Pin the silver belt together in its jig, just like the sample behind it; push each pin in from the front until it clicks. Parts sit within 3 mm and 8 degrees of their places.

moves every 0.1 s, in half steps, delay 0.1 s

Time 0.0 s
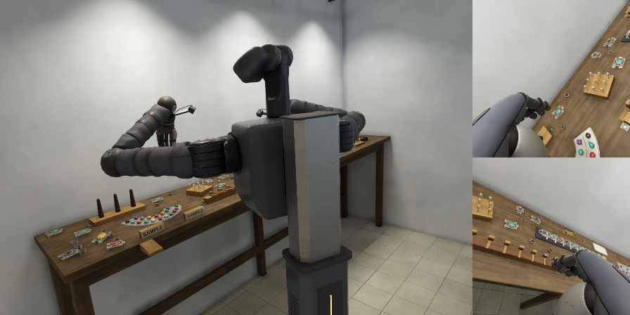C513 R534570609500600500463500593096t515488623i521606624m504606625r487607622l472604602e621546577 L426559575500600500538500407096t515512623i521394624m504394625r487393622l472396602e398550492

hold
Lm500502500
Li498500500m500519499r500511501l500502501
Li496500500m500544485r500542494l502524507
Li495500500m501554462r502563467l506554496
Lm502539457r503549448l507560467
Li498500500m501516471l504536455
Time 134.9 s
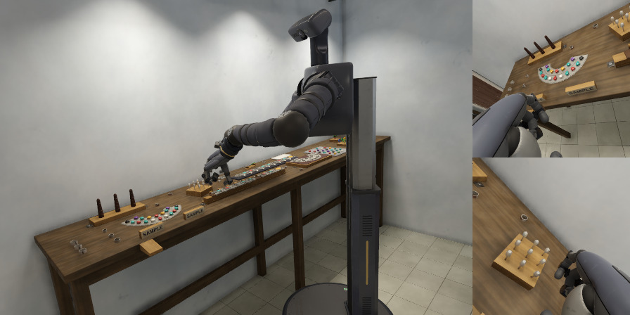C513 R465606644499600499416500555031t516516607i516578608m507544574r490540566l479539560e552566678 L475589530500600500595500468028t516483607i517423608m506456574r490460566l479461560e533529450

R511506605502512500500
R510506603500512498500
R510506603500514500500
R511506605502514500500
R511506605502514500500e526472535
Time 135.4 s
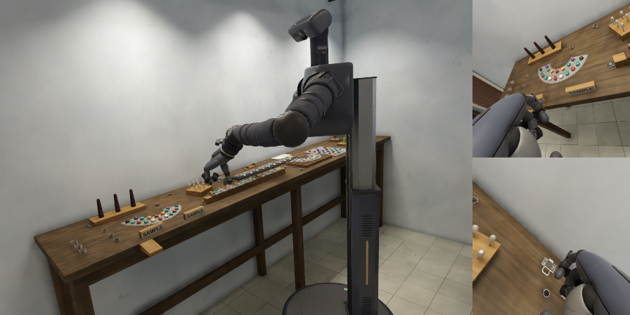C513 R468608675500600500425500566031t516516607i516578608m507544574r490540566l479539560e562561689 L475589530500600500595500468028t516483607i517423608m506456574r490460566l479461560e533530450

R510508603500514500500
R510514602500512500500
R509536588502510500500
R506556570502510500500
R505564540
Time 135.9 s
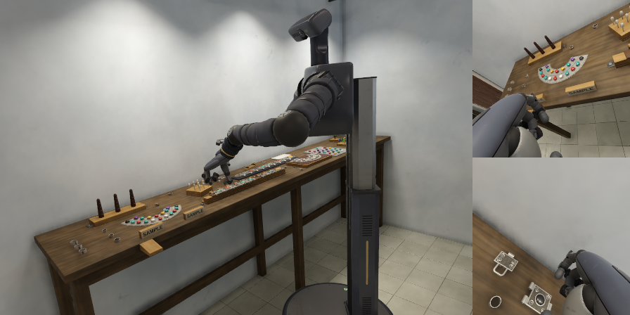C513 R470616697500600500431500573031t516516607i516578608m507544574r490540566l479539560e566558693 L475589530500600500595500468028t516483607i517423608m506456574r490460566l479461560e533529450

R502556516
R500534502
hold
hold
hold
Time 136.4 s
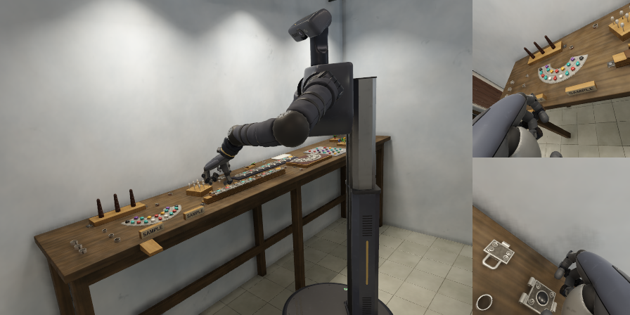C513 R470623699500600500432500573031t516516607i516578608m507544574r490540566l479539560e566560691 L475589530500600500595500468028t516483607i517423608m506456574r490460566l479461560e533529450

hold
R500518498
R500534498
R500536498
R498526500
R500520500
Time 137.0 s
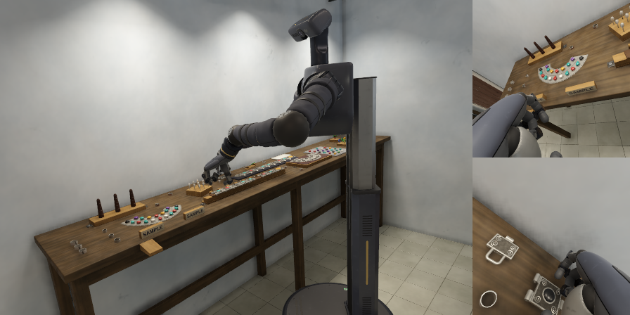C513 R470630699500600500432500573031t516516607i516578608m507544574r490540566l479539560e565562689 L475589530500600500595500468028t516483607i517423608m506456574r490460566l479461560e533529450

R500512502t501503500i501496500
R502506502t501505499i501495500
Ri501495500
Rt500504500i500495500
Rt500499500i500499500
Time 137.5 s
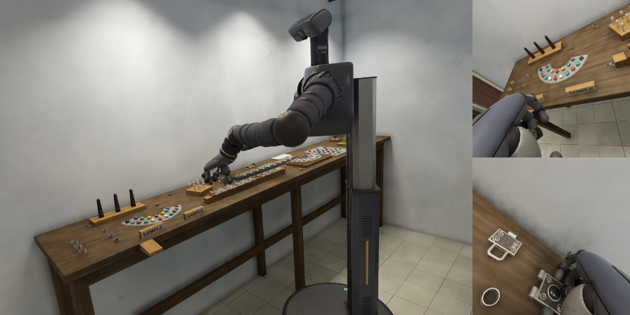C513 R470632699500600500432499573025t517519606i516574607m507544574r490540566l479539560e565563688 L475589530500600500595500468028t516483607i517423608m506456574r490460566l479461560e533529450

Rt500502499i500497499m500500498r500500499l500500499
R502502502t500505499i501495499m500500497r500500497l501500497
Rt500506499i501495499m500500497
Rt500506499i501494499m500500497r500500497l501500497
Rm500500497r500500497
Rm500500497r500500497l500500498
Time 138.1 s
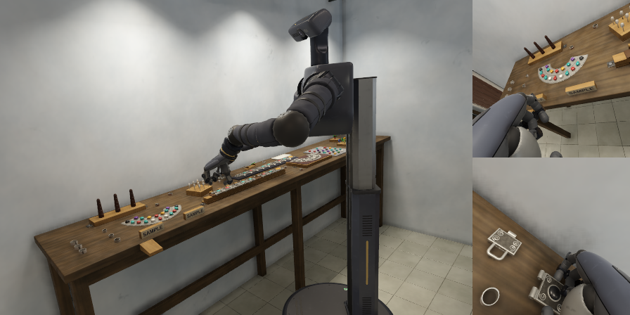C513 R470632700500600500432500573023t517520606i517573607m507544570r491540562l479540556e565563688 L475589530500600500595500468028t516483607i517423608m506456574r490460566l479461560e533529450

R500496500t500507499i500494499m500500497r500500497l500500498
R500470500e502484516
R502440498i501493498m500500497r500501497l500501498
R513414488498500500500
R529408474m500500497l500501498
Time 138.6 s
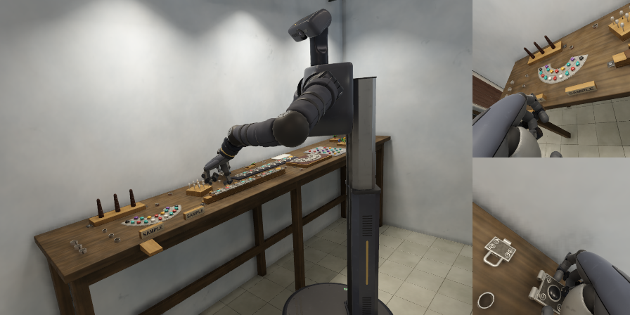C513 R471621699500600500432500573023t516521607i517573608m507544565r491541558l479540553e567559693 L474589530500600500595500468028t516483607i517423608m506456574r490460566l479461560e533529450

R551426458m500501498r499501499
R569454439
R580480430
R586494427r500502499l500501499e546488515
R586500425e544490511
